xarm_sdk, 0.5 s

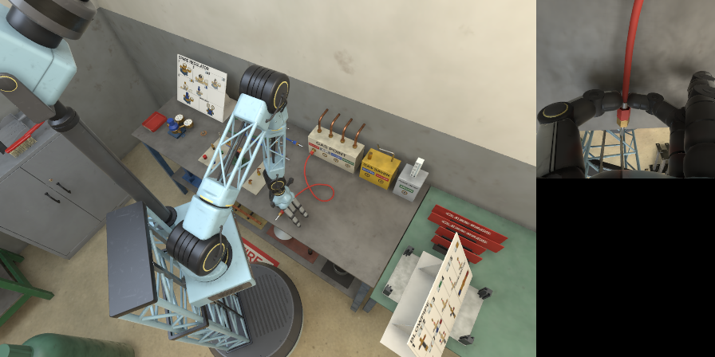R 385 257 20, 5 -6 -100, 54 -84 7, 4, tips 0 -16 156, 30 101 175, 0 11 159, -30 100 174. Base. Camera 278 -404 1344, 6 55 -84, 94 -32 -15
arm.set_servo_cartesian([384.6, 256.6, 20.3, 175.9, -0.4, 32.6])
arm.set_gripper_position(21)
arm.move_thumb(0.0, -15.8, 156.5)
arm.move_index(30.3, 101.0, 174.6)
arm.move_middle(0.0, 11.3, 158.7)
arm.move_ring(-30.3, 100.2, 174.3)
base.move(0.0, 0.0, 0.0)

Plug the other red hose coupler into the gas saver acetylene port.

arm.set_servo_cartesian([410.7, 219.8, 23.8, 168.4, -0.2, 53.0])
arm.set_gripper_position(0)
arm.move_thumb(0.0, 3.9, 144.2)
arm.move_index(30.3, 107.3, 170.1)
arm.move_middle(0.0, -19.9, 136.4)
arm.move_ring(-30.3, 98.0, 175.4)
